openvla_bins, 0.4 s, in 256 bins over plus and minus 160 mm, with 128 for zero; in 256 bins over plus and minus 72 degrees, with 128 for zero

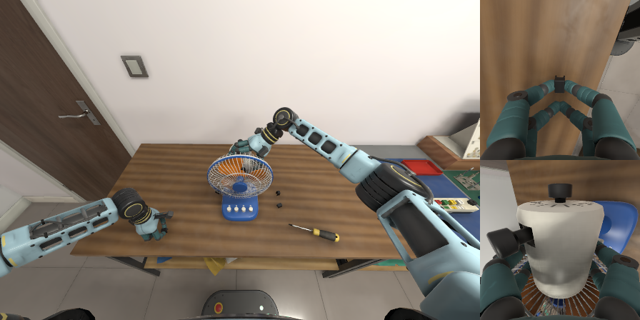R 4 9 606, -65 61 45, 76 45 48, 81, tips 19 -48 131, 19 49 131, -19 49 132, -19 -48 131. L -315 275 620, 2 69 73, 16 72 -68, 7, tips 19 11 130, 19 -12 131, -19 -5 130, -19 4 130. Base. Head 0 47. Camera 681, 0 -68 -73

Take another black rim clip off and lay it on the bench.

128 128 128 128 128 128 151 128 128 128 128 128 128 128 128 128 128 128 128 128 134 134 128 128 128 0 128 128 128 128 128 128 128 128 128 128 128 128 128 128 128 128 128
